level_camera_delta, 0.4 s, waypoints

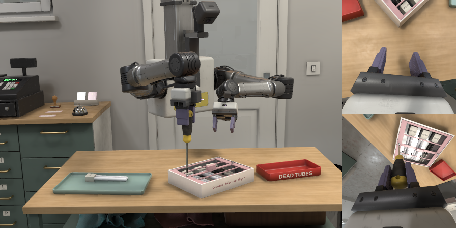R 38 265 1236, 0 100 0, 50 0 87, 31. L 194 370 1553, -19 76 -62, -96 -1 28, 56. Base. Camera 496, -1 19 98, 100 3 0

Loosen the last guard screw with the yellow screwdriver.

R501509500500500500490 L500500500 B500500500
